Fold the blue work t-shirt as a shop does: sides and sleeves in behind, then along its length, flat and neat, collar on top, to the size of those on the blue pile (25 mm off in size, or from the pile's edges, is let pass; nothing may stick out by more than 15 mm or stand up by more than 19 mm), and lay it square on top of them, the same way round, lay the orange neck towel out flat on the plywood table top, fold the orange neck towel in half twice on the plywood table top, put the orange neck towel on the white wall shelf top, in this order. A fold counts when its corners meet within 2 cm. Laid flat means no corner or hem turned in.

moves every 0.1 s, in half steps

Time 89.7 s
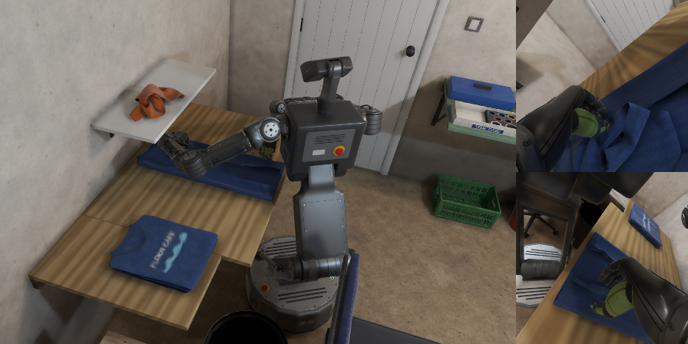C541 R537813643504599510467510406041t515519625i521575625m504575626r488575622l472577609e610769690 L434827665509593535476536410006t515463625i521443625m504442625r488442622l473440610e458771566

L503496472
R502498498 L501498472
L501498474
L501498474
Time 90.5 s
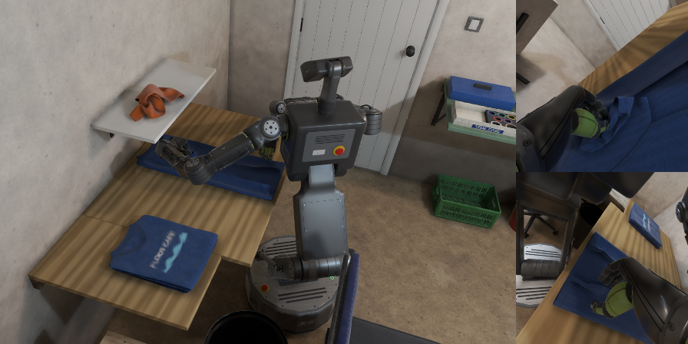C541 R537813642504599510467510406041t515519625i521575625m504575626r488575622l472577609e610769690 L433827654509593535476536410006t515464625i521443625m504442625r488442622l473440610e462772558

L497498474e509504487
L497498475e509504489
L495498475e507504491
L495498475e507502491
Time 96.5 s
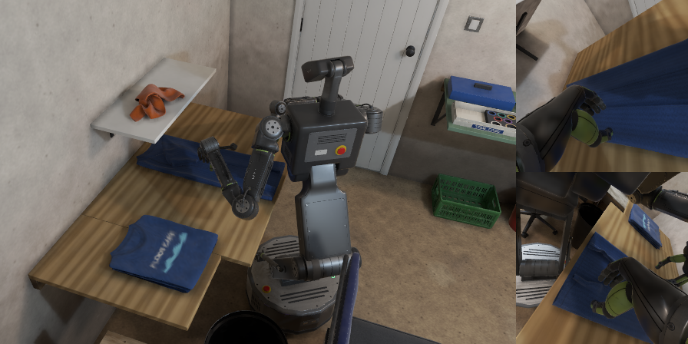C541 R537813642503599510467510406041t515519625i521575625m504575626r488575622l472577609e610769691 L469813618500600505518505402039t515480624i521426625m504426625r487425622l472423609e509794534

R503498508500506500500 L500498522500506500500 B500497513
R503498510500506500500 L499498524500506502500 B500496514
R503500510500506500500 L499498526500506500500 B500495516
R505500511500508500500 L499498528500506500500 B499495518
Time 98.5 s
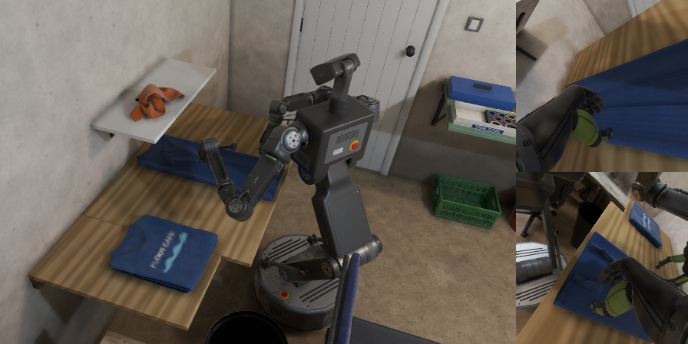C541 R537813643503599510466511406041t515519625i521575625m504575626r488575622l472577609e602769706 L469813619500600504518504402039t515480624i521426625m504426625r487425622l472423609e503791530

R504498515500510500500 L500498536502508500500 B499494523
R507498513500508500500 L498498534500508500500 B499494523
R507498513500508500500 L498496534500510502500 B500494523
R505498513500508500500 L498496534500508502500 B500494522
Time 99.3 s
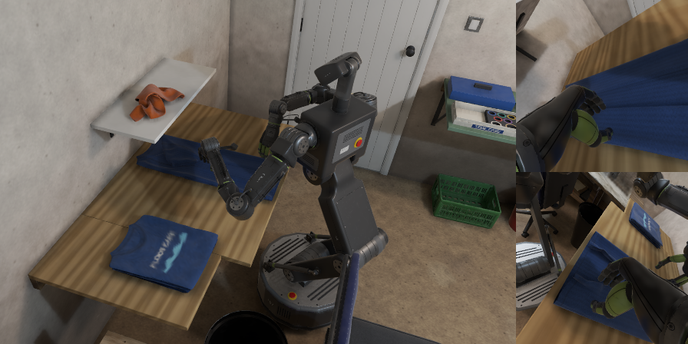C541 R538813642504599510467511406041t515519625i521575625m504575626r488575622l472577609e597769711 L469813619500600504518504402039t515480624i521426625m504426625r487425622l472423609e504788528

R505498511500508500500 L499498526500506500500 B500496517
R505498511500506500500 L501496526502506500500 B500496516
R505498509500504500500 L500498522502506500500 B500496514
R505498507500504500500 L500498520500504500500 B500497513
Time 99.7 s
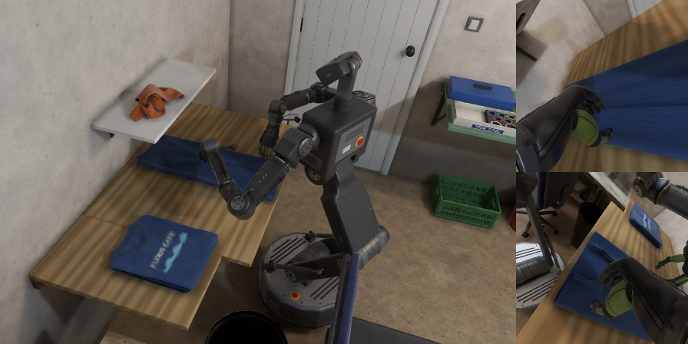C541 R538813643504599510467511406041t515519625i521575625m504575626r488575622l472577609e596769714 L469813619500600505518505402039t515480624i521426625m504426625r487425622l472423609e505788529

R505498507500506502500 L502496518500504500500 B500497512
R504498504 L500496514500504500500 B499497511
R504498504500504500500 L501498512500504502500 B499498509
R504500504 L501498512 B500498507
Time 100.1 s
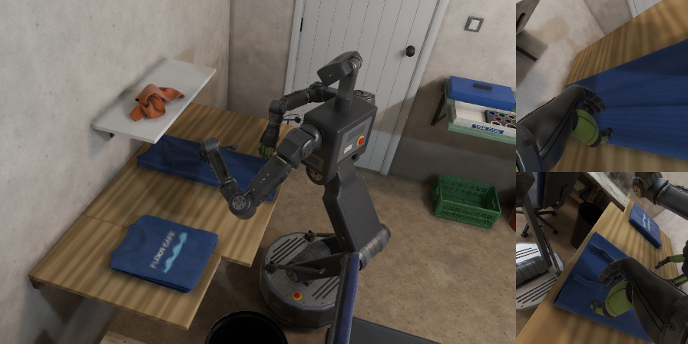C541 R538813642503599510467510406041t515519625i521575625m504575626r488575622l472577609e594769715 L469813618499600505518505402039t515480624i521426625m504426625r487425622l472423609e506788529

L501498508500502500500 B500498505
R502498504500502500500 L501498508 B500499504
R504498502 B500500503
R502498500
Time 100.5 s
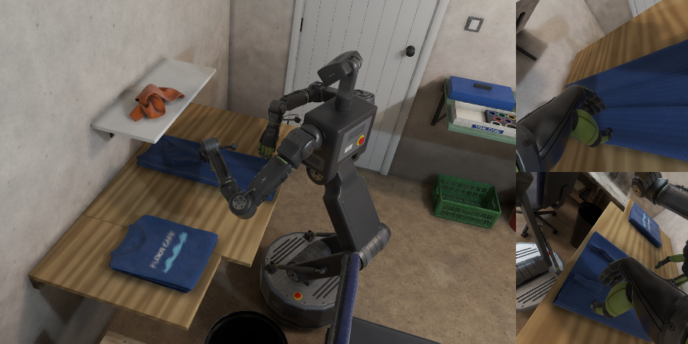C541 R537813643504599510467510406041t515519625i521575625m504575626r488575622l472577609e594769715 L469813619500600504519504402039t515480624i521426625m504426625r487425622l472423609e507788530

R500498500 L498498500502502500500 B499500501
R498498502 L497496506 B498499503
R497498506500502500500 L497496512500502500500 B497498505
R499498512500504500500 L496496518 B495498507
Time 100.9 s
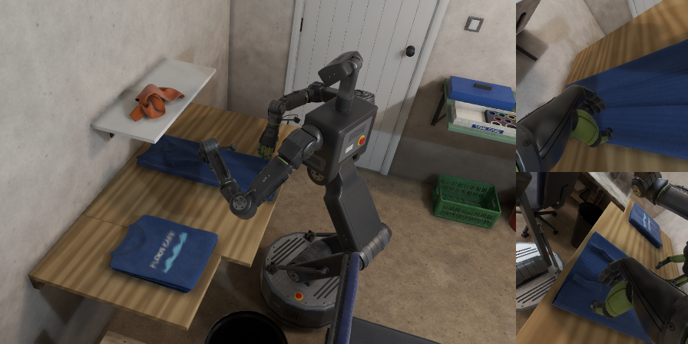C541 R537813642504599510467510406041t515519625i521575625m504575626r488575622l472577609e593769715 L469813619500600505518505402039t515480624i521426625m504426625r487425622l472423609e507788530

R496498516500504500500 L493498523500504502500 B494498509
R494498515500504502500 L491498527500506502500 B492497511
R492498519502506502500 L487498531500506500500 B491497513
R491498523502506500500 L486496537500506500500 B490497515
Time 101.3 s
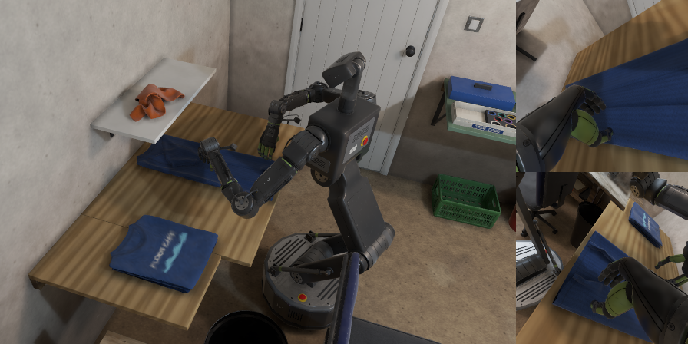C541 R537813642503599510467511406041t515519625i521575625m504575626r488575622l472577609e595768714 L469813618500600505518505402039t515480624i521426625m504426625r487425622l472423609e509789532

R491498525500506500500e505492507 L485496541500506500500 B489496516
R489498527500506500500e507490509 L483498544500506500500 B488495517
R489498529500508500500 L483498548500506500500 B487495519
R487498531500508500500 L482498550502508502500 B486495520
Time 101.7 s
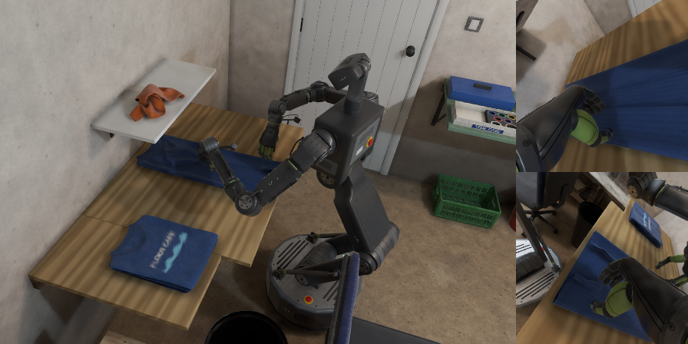C541 R537813643504599510467511406041t515519625i521575625m504575626r488575622l472577609e595767713 L469813619500600504518504402039t515480624i521426625m504426625r487425622l472423609e512791535

R487498531500508500500 L480498550502508502500 B486495521
R486498533500510500500 L480496552500508500500 B485495522
R486498535500510500500 L478496556500510500500 B485494522
R486498535500508502500 L478498558500510502500 B484494523
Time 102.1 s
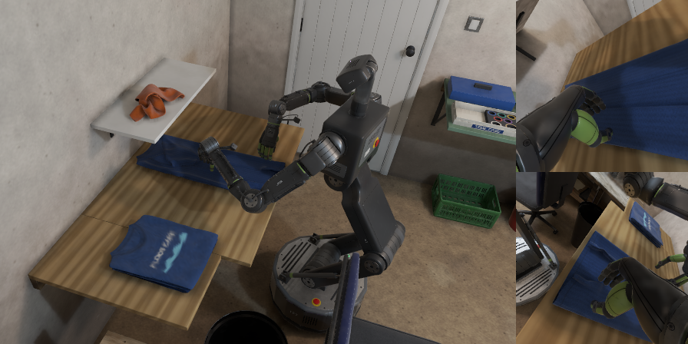C541 R537813642504599510467511406041t515519625i521575625m504575626r488575622l472577609e597766712 L469813619500600505518505402039t515480624i521426625m504426625r487425622l472423609e518791539

R488498535500508502500 L480498558500508502500 B485494523
R486498535500510500500 L480496556502508500500 B485494523
R484498534500510500500 L478496554502510500500 B485494522
R486498535500508500500 L478498554500510502500 B485495522
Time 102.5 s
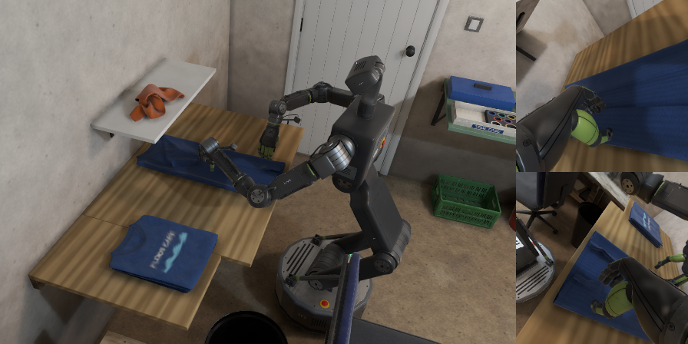C541 R537813643504599510467510406041t515519625i521575625m504575626r488575622l472577609e598766710 L469813619500600505518505402039t515480624i521426625m504426625r487425622l472423609e524788544

R486498533500508500500 L480498552500508502500 B485495521
R487498531500508500500 L480498550500506502500 B485495521
R489498529500508500500 L483496548500508502500 B486495520
R491498527500508500500 L485496545500508502500 B488495518
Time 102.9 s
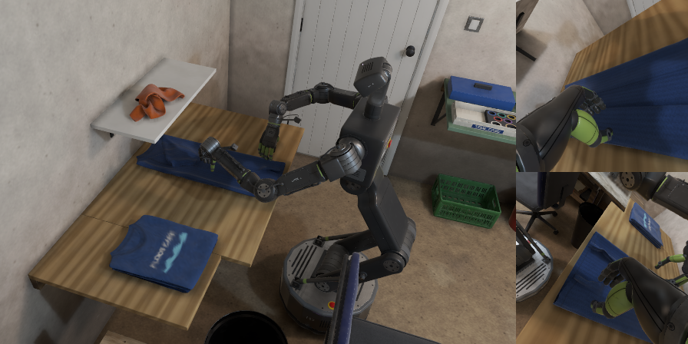C541 R538813642504599510467510406041t515519625i521575625m504575626r488575622l472577609e599766709 L469813618500600505518505402039t515480624i521426625m504426625r487425622l472423609e529784549

R489500527502506500500 L485498543500506500500 B489495517
R489500525502506502500 L484498538500506500500 B490496515
R492498519500506502500 L486498533 B490497514
R494498515500504500500 L491496527500504502500 B492497512
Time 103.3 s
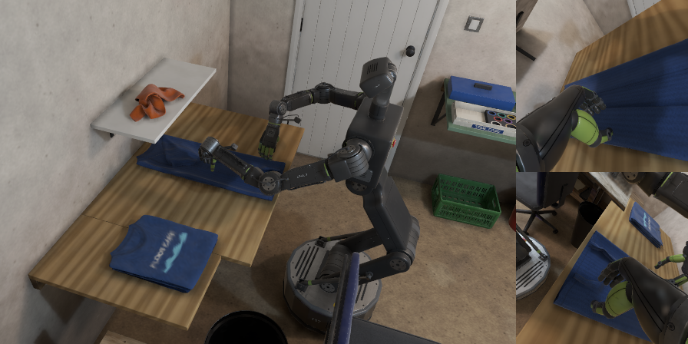C541 R537813642503599510467510406041t515519625i521575625m504575626r488575622l472577609e600765708 L469813618500600504519504402039t515480624i521426625m504426625r487425622l472423609e534779553

R496496514500504500500 L493496523500504502500 B493497510
R494496513 L494496519502504500500 B494498508
R497498510500502500500 L496498516 B496499506
R500498504 L497498508 B498499504
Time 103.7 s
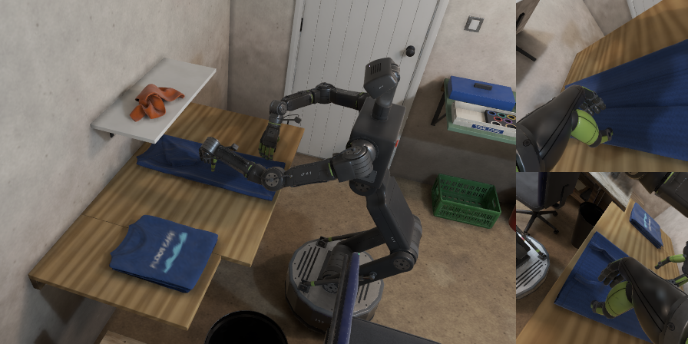C541 R538813642503599510467510406041t515519625i521575625m504575626r488575622l472577609e601765707 L469813618500600505518505402039t515480624i521426625m504426625r487425622l472423609e536776556

hold
L502498500
R502498500
hold
hold
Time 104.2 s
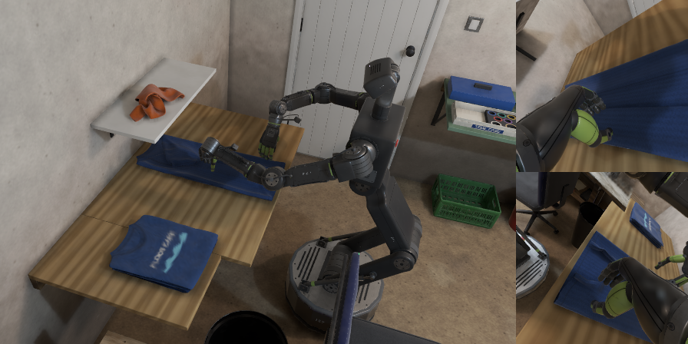C541 R538813642504599510467511406041t515519625i521575625m504575626r488575622l472577609e601765707 L469813618500600505519505402039t515480624i521426625m504426625r487425622l472423609e536775556

R504500500500504500500 L512496497500496500500
R504500500500510502500 L521498492500494500500
R506502499500516502500 L532498487500492500500
R508504501498520502500 L540498486500488500500
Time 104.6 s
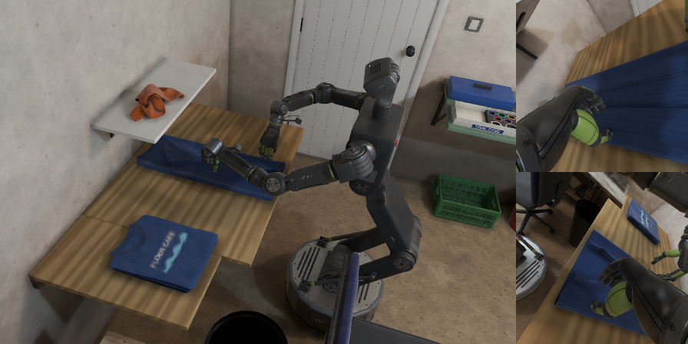C541 R538814642503599510461510409041t515519625i521575625m504575626r488575622l472577609e602766708 L473813617500600505522505403039t515480624i521426625m504426625r487425622l472423609e538780551

R508506501498526504500 L548498483500484500500
R508506501498530504500 L554500482500482500500
R510506501498532504500 L558500480498480500500
R510508503500534504500 L560502480498480500500
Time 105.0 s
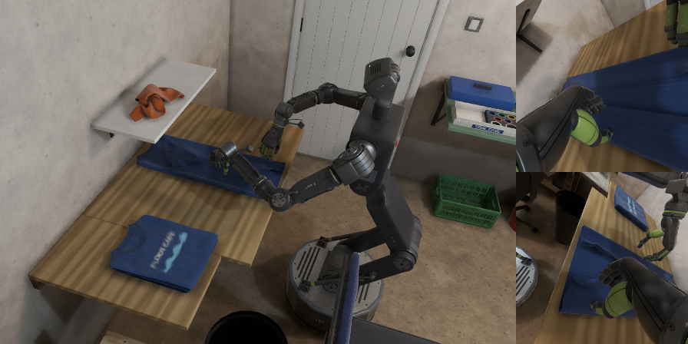C541 R539815643503600507442507419041t515519625i521575625m504575626r488575622l472577609e606767711 L484814613499600504535505407039t515480624i521426625m504426625r487425622l472423609e544790540

R510508503500534504500 L563502479500480500500
R510506503498534504500 L563502479500480500500
R510506501498536504500 L562502481500478500500
R510508501498536504500 L560504480498478498500
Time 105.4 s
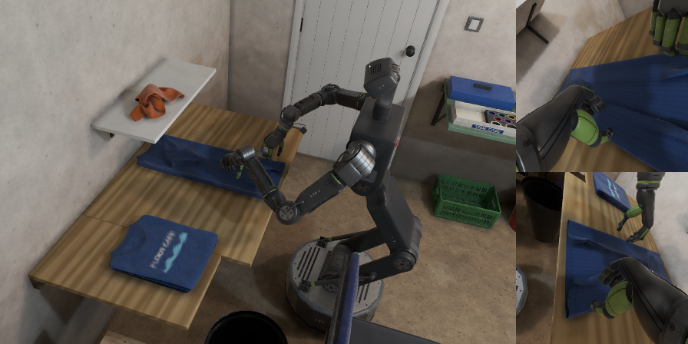C541 R541817643502600505423505437041t515519625i521575625m504575626r488575622l472577609e610769713 L497815608497600504550505413039t515480624i521426625m504426625r487425622l472423609e552796530

R510510501498534504500 L560504480498480498500
R510508503498534504500e510512501 L560504482498480500500
R512508503500536504500 L560506482500478500500
R512508501500536504500 L558510482500478500500
